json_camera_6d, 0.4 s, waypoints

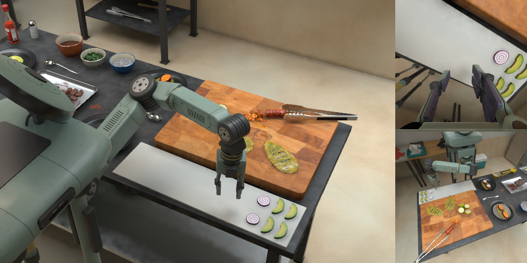R 95 178 1531, -2 75 66, 100 3 -1, 47. Base. Camera 1228, 1 -75 -66
{"arm": {"position": [0.095, 0.178, 1.531], "rotation": [0.032, -0.655, 0.755, 0.999, 0.033, -0.014], "gripper": 0.047}, "base": [0.000, 0.000, 0.000]}

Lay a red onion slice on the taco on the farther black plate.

{"arm": {"position": [0.170, 0.222, 1.482], "rotation": [-0.038, -0.657, 0.753, 0.999, -0.022, 0.031], "gripper": 0.047}, "base": [0.000, 0.000, 0.000]}
